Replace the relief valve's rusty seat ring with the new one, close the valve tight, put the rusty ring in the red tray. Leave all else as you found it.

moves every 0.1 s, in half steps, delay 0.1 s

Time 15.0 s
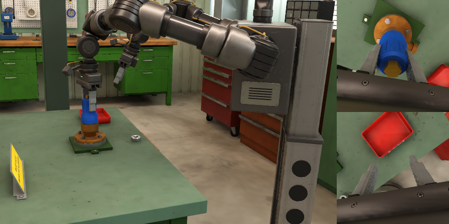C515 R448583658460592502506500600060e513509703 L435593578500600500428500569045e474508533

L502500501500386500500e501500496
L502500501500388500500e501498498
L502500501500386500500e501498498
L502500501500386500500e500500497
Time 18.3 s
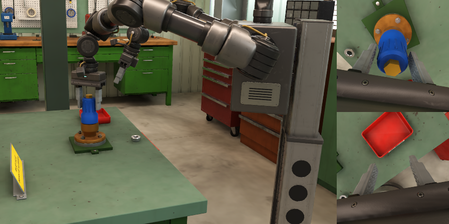C515 R448583658460592502506500600060e513509703 L434592579500600500413500550060e476502535

L500500500500614500500e499502494
L500500500500614500500e501498498
L500500500500614500500e501498498
L500498500500614500500e501498498
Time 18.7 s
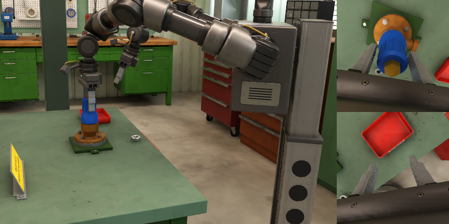C515 R448583658460592502506500600060e513509703 L434592579500600500476500597060e476502535

L501500498500614500500e500500500
L501500498500614500500e500502497
L500500500500614500500
L500500500500614500500e500498500
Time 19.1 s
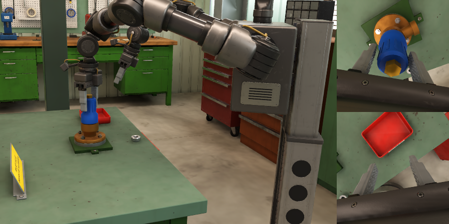C515 R448583658460592502506500600060e513509703 L435592578500600500551500586060e477502535

L502498501500604500500e498504499
L500498500500586500500
L500500500500556500500
L500500500500528500500
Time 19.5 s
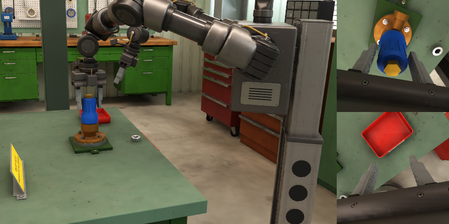C515 R448583658460592502506500600060e513509703 L435592579500600500595500533060e477502535

hold
hold
hold
L501500498500498500460
L501498498500498500460
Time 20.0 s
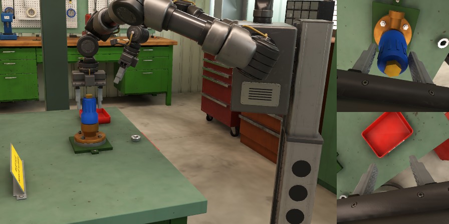C515 R448583658460592502506500600060e513509703 L435592579500600500596500529060e477501535

L500498500500500500460
L500500500500500500460
L500500500500500500490
L500500500500500500490
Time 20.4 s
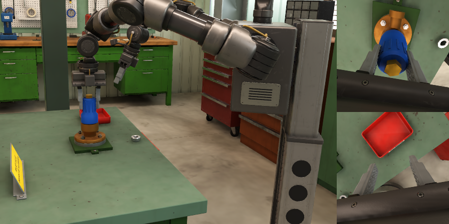C515 R448583658460592502506500600060e513509703 L435592578500600500595500530045e477501535

L500500500500486500490
L500500500500464500500
L500500500500434500500
L500500500500406500500
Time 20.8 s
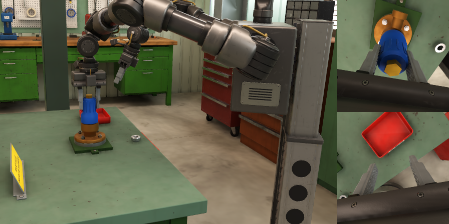C515 R448583658460592502506500600060e513509703 L435592578500600500586500551045e476503535

L500500500500390500500
L500500500500384500500
L500500500500384500500e495512496
L500500500500384500500e498504499
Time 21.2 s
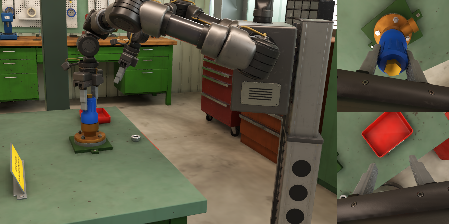C515 R448583658460592502506500600060e513509703 L435592578500600500525500597045e474507533

L500500500500384500500e498502499
L500500500500384500500e500500500
L500500500500384500500e500498503
L500500500500384500500e500500500
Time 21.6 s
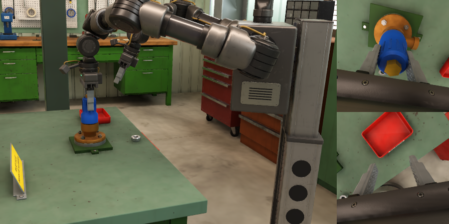C515 R449583658460592502506500600060e513509703 L435592578500600500440500580045e474507533

L500500500500382500500e500500500
L500500500500382500500e500500500
L500500500500382500500e500500500
L500500500500382500500e500498503
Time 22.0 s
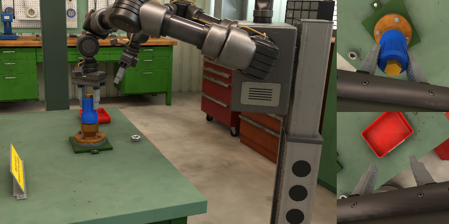C515 R449583658460592502506500600060e513509703 L435592578500600500402500521045e474507533

L500500500500382500500
L500500500500384500500e499502502
L500500500500382500500e502494501
L500500500500384500500e501496506
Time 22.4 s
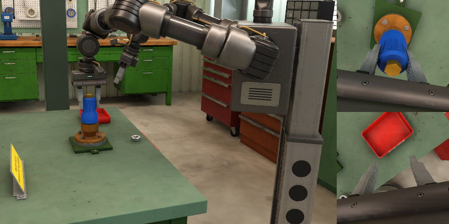C515 R449583658460592502506500600060e513509703 L435592578500600500418500443045e474507533

L500500500500382500500e500500503
L500500500500382500500
L500500500500394500500
L500500500500414500500
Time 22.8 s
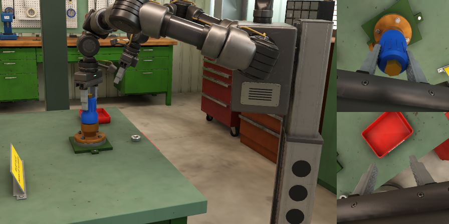C515 R448583658460592502506500600060e513509703 L435592578500600500482500402045e474509533

L500500500500442500500e497508500
L500500500500472500500
hold
hold
